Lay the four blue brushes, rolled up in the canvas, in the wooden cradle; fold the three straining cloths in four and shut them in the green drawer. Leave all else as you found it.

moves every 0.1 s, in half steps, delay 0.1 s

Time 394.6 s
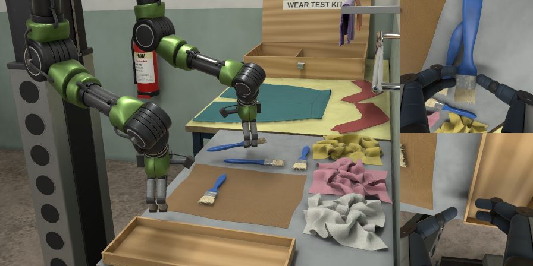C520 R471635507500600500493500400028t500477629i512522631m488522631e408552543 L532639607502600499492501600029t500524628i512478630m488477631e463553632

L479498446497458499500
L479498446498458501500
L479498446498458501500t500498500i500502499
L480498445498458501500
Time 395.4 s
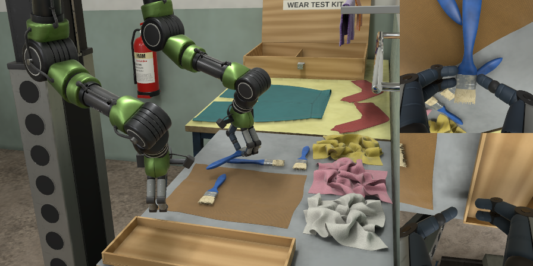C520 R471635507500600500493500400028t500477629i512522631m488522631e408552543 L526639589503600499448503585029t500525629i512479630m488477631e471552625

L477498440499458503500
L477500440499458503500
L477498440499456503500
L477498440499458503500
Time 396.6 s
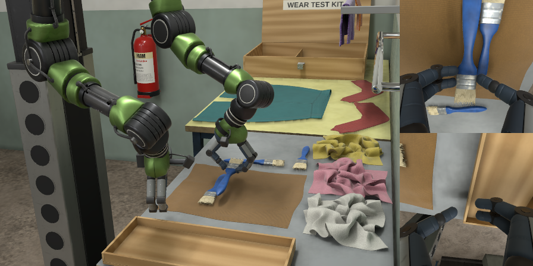C520 R471635507500600500493500400028t500477629i512522631m488522631e408552543 L516640563501600500407501537029t500525629i512479630m488477631e479548613

hold
hold
hold
hold
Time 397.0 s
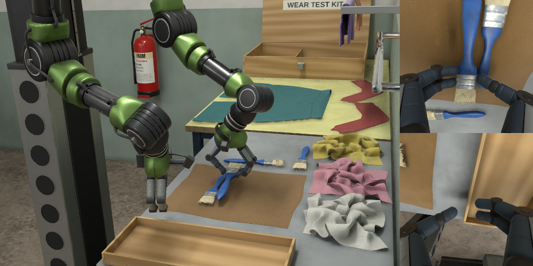C520 R471635507500600500493500400028t500477629i512522631m488522631e408552543 L516643562500600500407500535029t500525629i512479630m488477631e480547612

L498500501
L498504501
L496508501
L496510501
L494512502
L496512501
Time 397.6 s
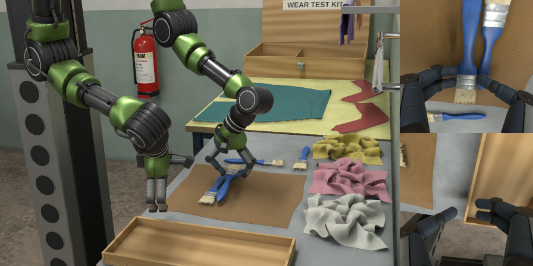C520 R471635507500600500493500400028t500477629i512522631m488522631e408552543 L516644562500600500407500535029t500525629i512479630m488477631e480547611

L496514501
L498514501
L498512501
L498510501
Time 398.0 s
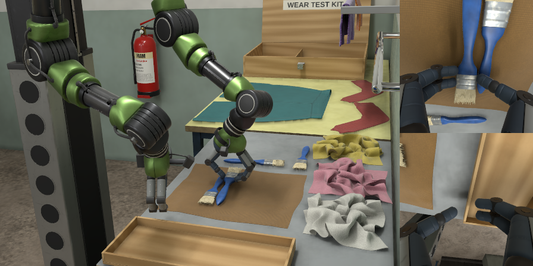C520 R471635507500600500493500400028t500477629i512522631m488522631e408552543 L515647562500600500407500536029t500525629i512479630m488477631e481546610

hold
hold
L499500503
hold
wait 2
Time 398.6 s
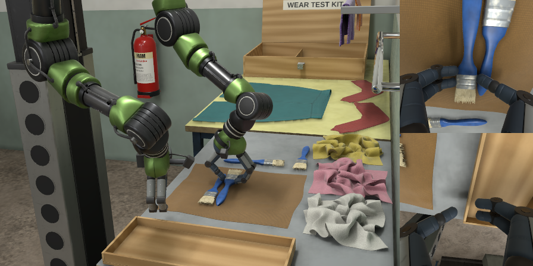C520 R471635507500600500493500400028t500477629i512522631m488522631e408552543 L515648562500600500407500536029t500525629i512479630m488477631e482546609

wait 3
Lt500497499i500501500
Lt500499500m500501500
Lt500501500i500499500m500499500
Lt500502500i500498500m500498500
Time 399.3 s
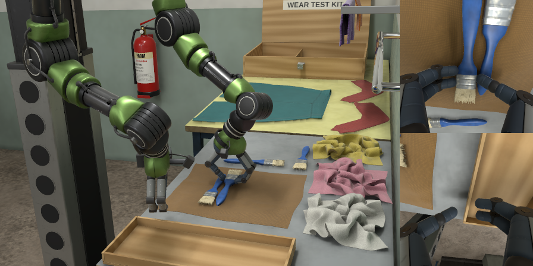C520 R471635507500600500493500400028t500477629i512522631m488522631e408552543 L515648562500600500407500536030t500525629i512479630m488477631e482546610

Lt500504500i500496500m500497500
Lt500505500i500495500m500496500
L498500501t500506500i500494500m500495500
Li500495500
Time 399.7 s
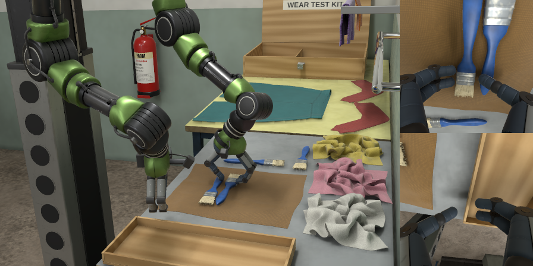C520 R471635507500600500493500400028t500477629i512522631m488522631e408552543 L515648562500600500407500536038t500529629i512475630m488473631e482546610

Lt500502500
hold
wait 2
L503498501
L508498499
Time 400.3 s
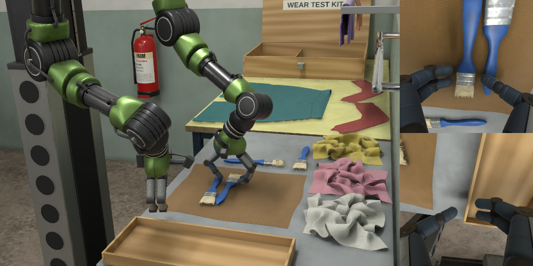C520 R471635507500600500493500400028t500477629i512522631m488522631e408552543 L515648562500600500407500536044t500532629i512471630m488470631e482546609

L512496498
L511496496
L508492497t500499500
L502488499
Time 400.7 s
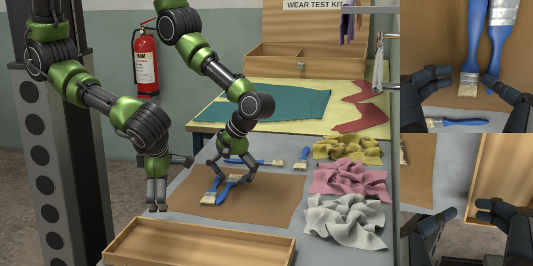C520 R471635507500600500493500400028t500477629i512522631m488522631e408552543 L517648561500600500407500536044t500532629i512471630m488470631e483545608

L501484502
L499482504500502500500
L505472515499506498500
L514466527499514498500
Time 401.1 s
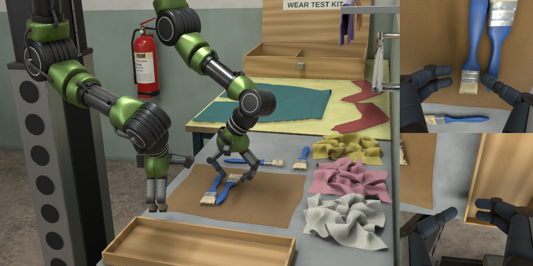C520 R471635507500600500493500400028t500477629i512522631m488522631e408552543 L517645561500600500407500536043t500531629i512471630m488470631e483546609

L519468536499526498500
L522478537499538498500
L522488537501546497500
L522494539501548497500
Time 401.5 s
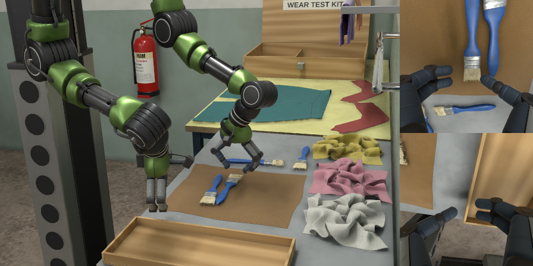C520 R471635507500600500493500400028t500477629i512522631m488522631e408552543 L520641566501600499413502549043t500531629i512471630m488470631e480547613

L524496538501550497500
L525498540502550499500
L527498539502550499500
L525498540501550497500
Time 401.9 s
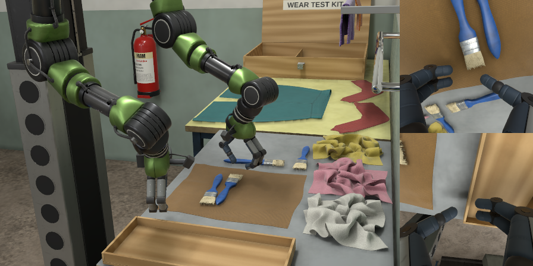C520 R471635507500600500493500400028t500477629i512522631m488522631e408552543 L524640572502600499429502571043t500531629i512471630m488470631e479548615

L525498540501550497500
L525498540501550497500
L527498539501550497500
L526498537501550497500
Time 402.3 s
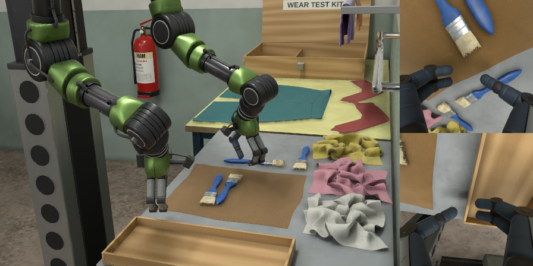C520 R471635507500600500493500400028t500477629i512522631m488522631e408552543 L529640578502600499451502587043t500531629i512471630m488470631e478549617

L527500539502550499500
L527502539502550499500
L532504542504550501500
L532506542504550501500
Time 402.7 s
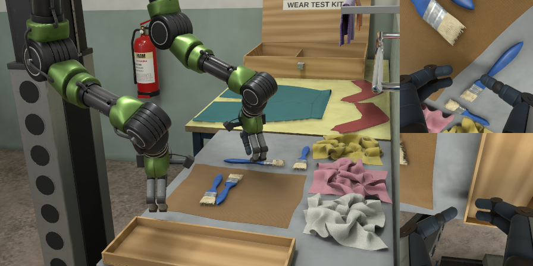C520 R471635507500600500493500400028t500477629i512522631m488522631e408552543 L533640584502600499477502597043t500531629i512471630m488470631e476550619

L534508541504550501500
L534510541504548501500
L531508538503546501500
L527508535503542501500
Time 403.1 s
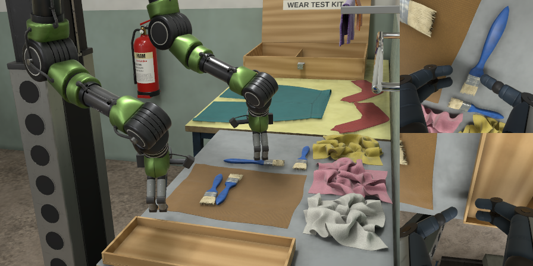C520 R471635507500600500493500400028t500477629i512522631m488522631e408552543 L539642591501600500504500600043t500531629i512471630m488470631e476550621

L523506528503534501500
L517504519503524501500
L510502511502514499500
hold
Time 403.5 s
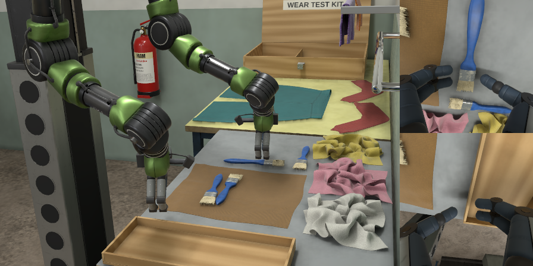C520 R471635507500600500493500400028t500477629i512522631m488522631e408552543 L542643595500600501522499598043t500531629i512471630m488470631e476550623

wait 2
L496498501500500500500
hold
L498502501
L498508501
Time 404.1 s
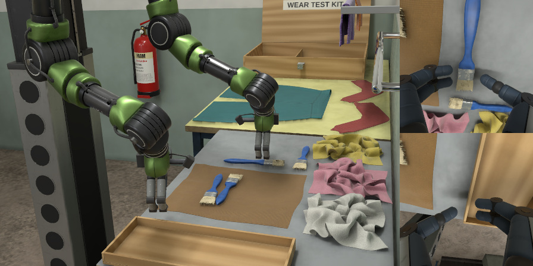C520 R471635507500600500493500400028t500477629i512522631m488522631e408552543 L543643595500600502524498597043t500531629i512471630m488470631e475550623

L498516501
L498524501
L498528501500498500500
L500528500
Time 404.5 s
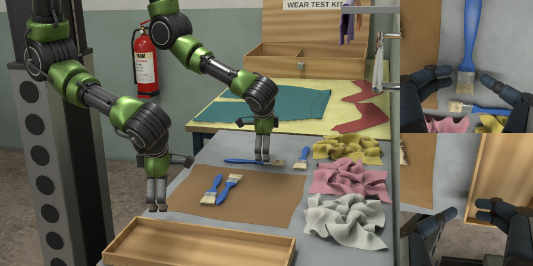C520 R471635507500600500493500400028t500477629i512522631m488522631e408552543 L543646595500600502524498597043t500531629i512471630m488470631e476550622

L498524501
L498518501
L498512501
hold
